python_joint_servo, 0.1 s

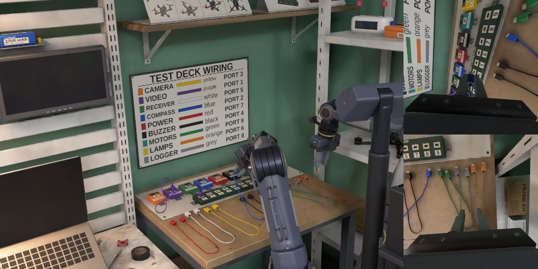R joints 7 2 19 87 -22 83 11, 424 -261 130, 21 0 -98, 0 -100 0, 27. L joints -44 29 -10 82 -46 47 -30, 582 6 115, 71 -2 -70, -70 -12 -70, 15. Torso joints 274. Base. Camera -767 988 821, 81 -49 -32, -53 -84 -5
right.servo_j([0.117, 0.033, 0.323, 1.521, -0.392, 1.454, 0.190])
right.gripper.move(0.027)
left.servo_j([-0.761, 0.500, -0.175, 1.440, -0.810, 0.824, -0.527])
left.gripper.move(0.015)
torso.move(0.274)
base.move(0.000, 0.000, 0.000)

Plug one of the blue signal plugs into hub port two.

right.servo_j([0.116, 0.033, 0.323, 1.521, -0.393, 1.454, 0.191])
left.servo_j([-0.623, 0.464, -0.087, 1.440, -0.817, 0.820, -1.056])
left.gripper.move(0.000)
